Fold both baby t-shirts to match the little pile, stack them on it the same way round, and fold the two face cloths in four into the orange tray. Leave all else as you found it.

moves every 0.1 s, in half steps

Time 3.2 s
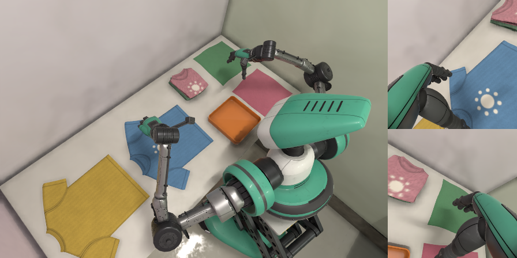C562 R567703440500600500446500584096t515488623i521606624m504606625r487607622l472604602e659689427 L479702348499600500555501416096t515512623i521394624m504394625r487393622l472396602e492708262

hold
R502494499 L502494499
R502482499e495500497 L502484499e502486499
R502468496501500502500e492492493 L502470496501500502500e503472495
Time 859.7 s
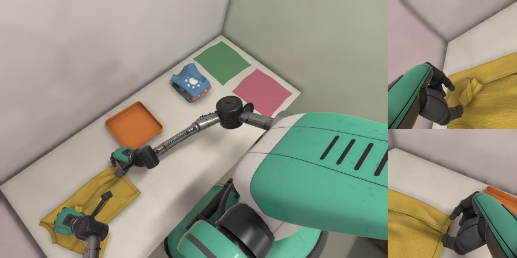C562 R442727319474593473428500569018t515524624i515570625m506543574r490541566l478539560e546672359 L411724273485599498593514466018t515477624i515430625m507457574r490460566l478461560e463644191

hold
B499500500
B491500500
B476500500
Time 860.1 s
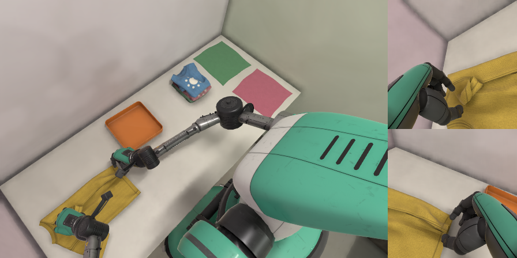C562 R442728318474593473428501569018t515524624i515570625m506543574r490541566l478539560e547672358 L412725272485599497593513466018t515477624i515430625m507457574r490460566l478461560e464644190

R506496497 B460500499
B451500499
B450500500
L503498500 B457500500
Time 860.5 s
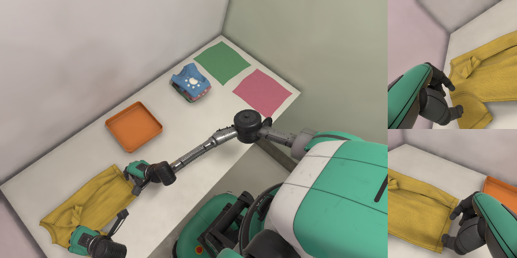C562 R458726303474593474428499569018t515523624i515570625m506543574r490541566l478539560e560672346 L427724258484599498593514466018t515477624i515430625m507457574r490460566l478461560e476644178

B472500500
hold
hold
hold
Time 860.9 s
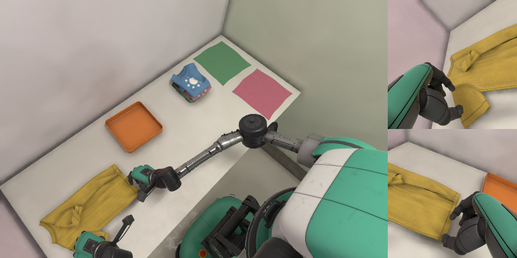C562 R460727301474593473428500570018t515523624i515570625m506543574r490541566l478539560e565672341 L430725256485599498593514466018t515477624i515430625m507457574r490460566l478461560e481644173

hold
hold
hold
hold
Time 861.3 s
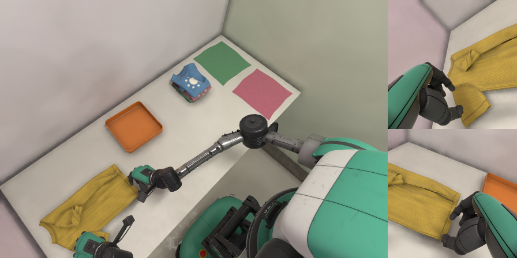C562 R461727301474593473428500569018t515523624i515570625m506543574r490541566l478539560e565672341 L430724255484599498593514466018t515477624i515430625m507457574r490460566l478461560e482644173

hold
hold
hold
R500502500 L500504494501498499500
